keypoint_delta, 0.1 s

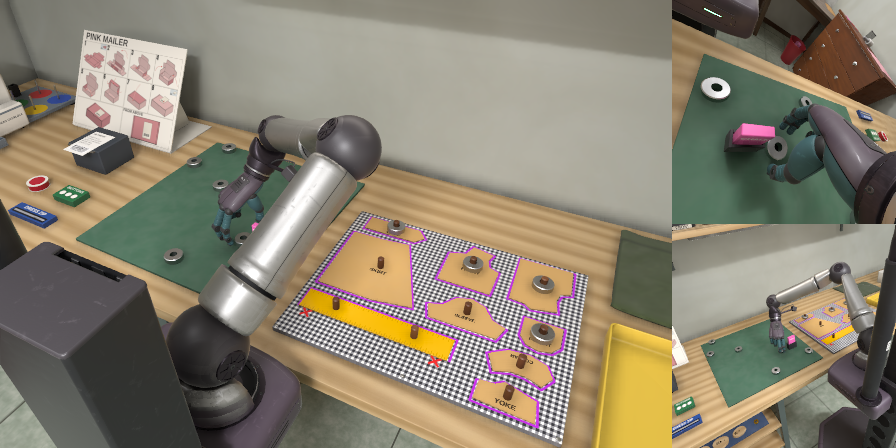R -217 708 881, 0 100 0, -83 0 -56, 60, tips 15 9 124, 24 84 125, 6 84 125, -10 40 66, -22 39 59. Base. Camera 746, -1 61 79, 100 1 0

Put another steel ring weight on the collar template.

R499514500489501493511501508t500509500i500491500m500491500r500500500l500500500 B500500500
